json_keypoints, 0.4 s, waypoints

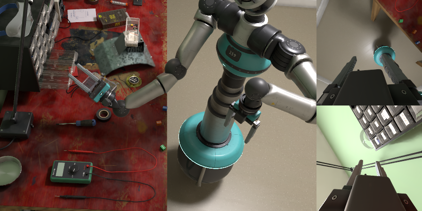R 583 -352 243, 34 -76 55, 84 -2 -54, 38. L 331 230 246, 0 0 -100, 0 -100 0, 80. Camera 1071 483 1274, -47 -39 -79, -72 69 8
{"right": {"points": [541.9, -261.0, 176.6, 558.7, -351.3, 259.1, 607.8, -352.3, 227.3]}, "left": {"points": [330.9, 230.1, 366.2, 330.9, 179.5, 246.4, 330.9, 279.5, 246.0]}}

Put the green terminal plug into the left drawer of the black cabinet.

{"right": {"points": [559.9, -231.5, 159.0, 621.8, -291.2, 247.7, 658.6, -291.9, 202.2]}, "left": {"points": [330.8, 230.2, 366.2, 330.8, 179.7, 246.5, 330.8, 279.7, 246.0]}}
